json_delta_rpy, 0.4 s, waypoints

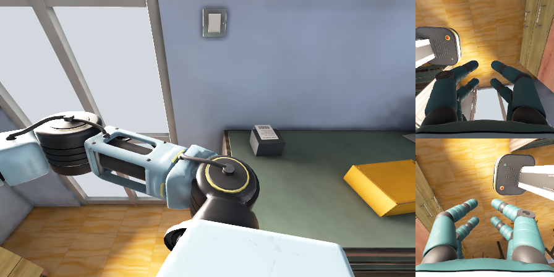R 444 -3 975, -12 -1 -99, -99 -2 12, 22, tips 19 -19 131, 19 19 131, -19 19 131, -19 -19 131. L 527 134 974, 2 0 -100, 100 3 2, 20, tips 18 18 131, 19 -18 131, -19 -18 131, -19 18 131. Base. Head -80 38. Camera 69 -84 1337, 13 -78 -62, -98 -17 0

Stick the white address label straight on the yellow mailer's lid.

{"right": {"position": {"x": -55.6, "y": -35.0, "z": -144.0}, "rotation": {"roll": -8.2, "pitch": 7.4, "yaw": -19.7}, "thumb": {"thumb_x": 0.0, "thumb_y": 0.6, "thumb_z": 0.0}, "index": {"index_x": 0.0, "index_y": 0.3, "index_z": 0.1}, "middle": {"middle_x": 0.0, "middle_y": 0.3, "middle_z": 0.1}, "ring": {"ring_x": 0.0, "ring_y": -0.5, "ring_z": 0.3}}, "left": {"position": {"x": 0.0, "y": 0.1, "z": 0.0}, "rotation": {"roll": 0.1, "pitch": 0.0, "yaw": 0.0}, "thumb": {"thumb_x": 0.0, "thumb_y": 0.8, "thumb_z": 0.0}, "index": {"index_x": 0.0, "index_y": 0.1, "index_z": 0.1}, "middle": {"middle_x": 0.0, "middle_y": 0.1, "middle_z": 0.1}, "ring": {"ring_x": 0.0, "ring_y": 0.5, "ring_z": 0.0}}, "base": {"forward": -0.1, "left": 0.0, "turn_left": 0.0}}
